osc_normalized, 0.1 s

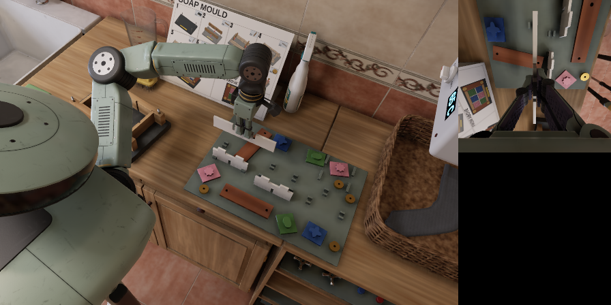R 632 -109 142, 1 0 -100, -99 -12 -1, 5. Base. Camera 71 -371 911, 50 27 -82, 56 -82 7

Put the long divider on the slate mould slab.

[-0.048, 0.168, 0.010, -0.002, -0.005, -0.023, 0.99, 0.000, 0.000, 0.000]
